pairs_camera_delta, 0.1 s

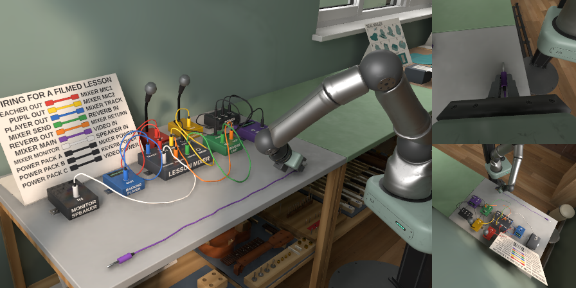R 269 75 1412, 54 37 76, 69 33 -65, 13. Base. Camera 687, 3 -90 -43

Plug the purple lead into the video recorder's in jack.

position x=+0 y=-5 z=-2 rotation rx=-0.1 ry=+0.0 rz=+0.1 grip=-13 | base forward=+0 left=+0 turn_left=+0.0
